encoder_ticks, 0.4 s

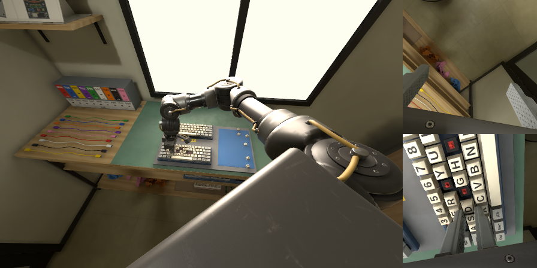R joints 78 21 -97 87 -70 -13 102, 546 -127 835, 8 11 -99, -79 62 0, 15. L joints -19 136 23 110 -69 39 134, 432 450 1195, 0 0 -100, 0 100 0, 110. Torso joints 766. Head -33 50. Camera 115 -41 1457, 54 -35 -77, -54 -84 0
2931,2283,947,3039,1248,1904,3214,15,1831,3600,2305,3295,1262,2491,3577,110,766,1677,2618

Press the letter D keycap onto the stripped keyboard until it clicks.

2933,2290,951,3051,1248,1902,3218,0,1832,3600,2305,3295,1262,2491,3577,110,766,1678,2618
